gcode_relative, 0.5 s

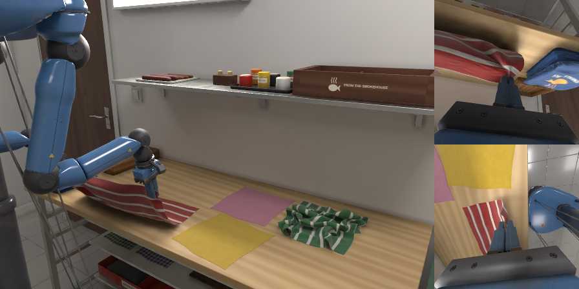R 311 -269 168, 20 -1 -98, -98 -1 -20, 6. L 301 207 181, 64 0 -77, -1 100 0, 2. Base. Camera -545 -1105 724, 80 52 -30, 54 -84 -2

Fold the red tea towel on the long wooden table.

T1 G91 G1 X-0.1 Y-0.1 Z-0.6 A0.0 B0.0 C0.0 S0.0
T2 G91 G1 X-0.3 Y-0.2 Z-0.3 A0.0 B0.0 C0.0 S0.9
